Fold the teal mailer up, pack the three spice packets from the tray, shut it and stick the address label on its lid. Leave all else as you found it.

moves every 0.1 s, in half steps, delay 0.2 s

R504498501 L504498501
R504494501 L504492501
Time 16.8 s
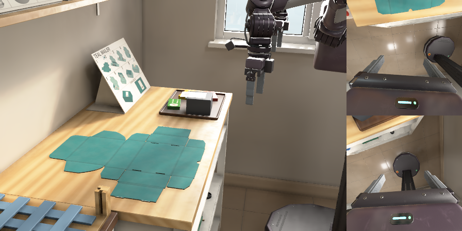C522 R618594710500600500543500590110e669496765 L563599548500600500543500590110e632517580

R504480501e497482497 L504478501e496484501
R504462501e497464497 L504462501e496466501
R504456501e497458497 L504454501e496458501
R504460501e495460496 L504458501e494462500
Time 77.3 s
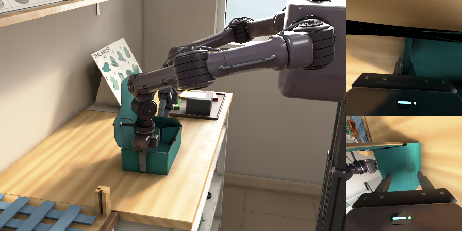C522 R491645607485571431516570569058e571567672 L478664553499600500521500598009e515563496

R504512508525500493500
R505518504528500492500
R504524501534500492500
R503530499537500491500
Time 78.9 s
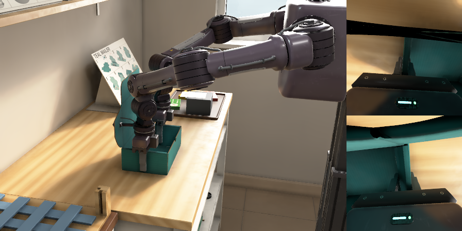C522 R491662608499600499521501598021e548562646 L478664554499600501521499598009e515563496

R501496503
R502496501503500499497
R502498501
hold
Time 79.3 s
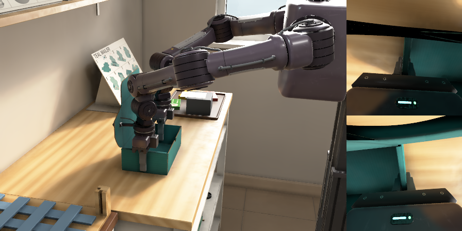C522 R492662610500600500522500598009e548562647 L478664554499600501521499598009e515563496

L505504497498500499505
R500498500500502500497
hold
hold
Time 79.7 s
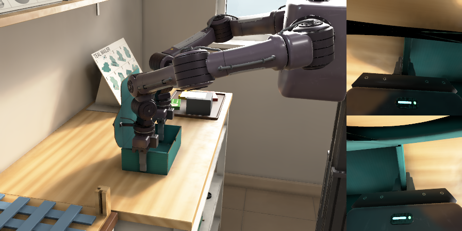C522 R491662610500600500521500598009e548562647 L478664554499600500521500598009e515563496

R503498499
hold
R503502499
R503512499
R503520499
R503528499
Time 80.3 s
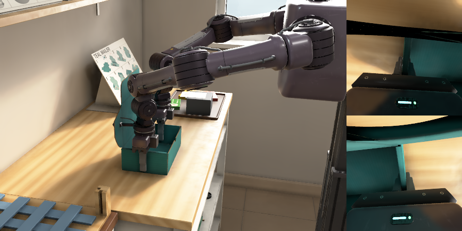C522 R491662610500600500522500598009e548562647 L478664554499600500521500598009e515563497

R502532501500502500505 L503504499
L503504499501502498500
R504526499499502497505
hold
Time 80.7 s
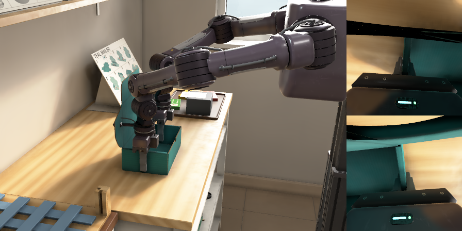C522 R491663610499600501521500598009e548563646 L479664553499600500520500598009e515563497

hold
R504516499
R504516499500502500500
hold
hold
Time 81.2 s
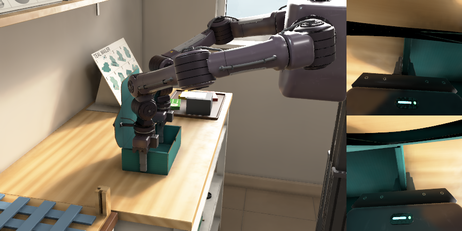C522 R491664610499600500521500598009e548563645 L479664553499600500521500598009e515563497

R518504503 L513496504
R531494510 L526490510
R536484511501504498500 L531482514500504500500
R534478511500504500500 L531478514
R523484505 L522486509
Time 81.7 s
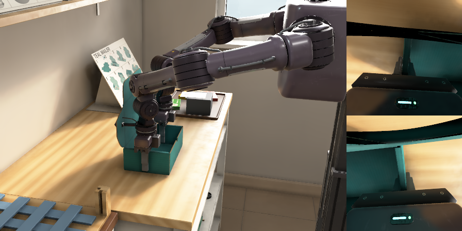C522 R494664611500600500522500598009e550563651 L482663555500600500521500598009e515563495

hold
hold
L500500500
hold
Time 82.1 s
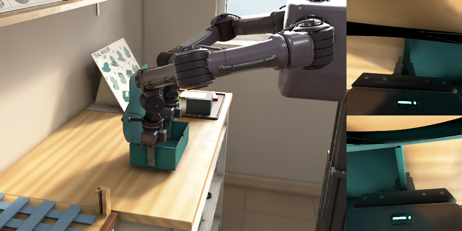C522 R498661612499600500523500597009e552562654 L485661556500600500522500597009e515562495

B500494503
B500484507
B501473512
B501463516
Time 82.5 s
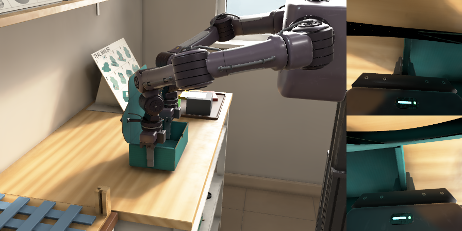C522 R498661612500600501522499597009e552562656 L485661556500600500522500598009e516562497

B501454520
B501448523
B502444525
B502441526
